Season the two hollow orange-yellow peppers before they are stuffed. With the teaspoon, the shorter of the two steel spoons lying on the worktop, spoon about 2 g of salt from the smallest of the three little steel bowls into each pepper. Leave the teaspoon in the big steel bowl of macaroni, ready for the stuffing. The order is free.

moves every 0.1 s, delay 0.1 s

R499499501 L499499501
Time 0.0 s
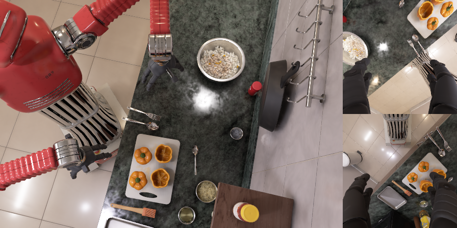C575 R426773275500600500584500554126t518426647i518574647m482574647r482426647e348728258 L494761356500600500416500446126t518574647i518426647m482426647r482574647e484719436

R499501501e502506499 L500501501
R500506500e504520497 L500505500e499505500
R500512500e506532495 L500512500e498510500
R500519500e506540495 L500519500e499516500
R500525501e506542495 L499525500e500522501
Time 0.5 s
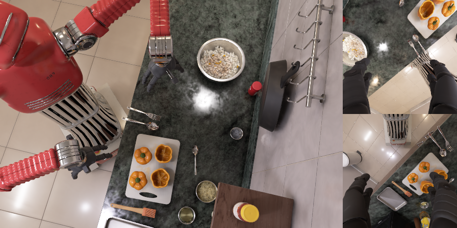C575 R426779275500600500584500554126t518426647i518574647m482574647r482426647e349739256 L494766356500600500416500446126t518574647i518426647m482426647r482574647e484723436

R500526501e505540496 L499525501e501523500
R499523501e504536497 L500523501e501523500
R499520500e504531497 L500520500e501522500
R500519500e504529498 L499519500e501521499
R500519501e504528498 L499518501e501521499
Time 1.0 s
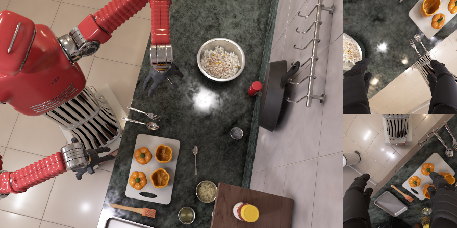C575 R427791275500600500584500554126t518426647i518574647m482574647r482426647e351757254 L494779356500600500416500446126t518574647i518426647m482426647r482574647e484735436

R499518501e504527498 L500518501e501521499
R499519501e504528498 L500519501e501522499
R500519501e504528498 L500519501e501522499
R500520501e504529498 L499520501e501523499
R500519500e504529498 L499519501e501523499
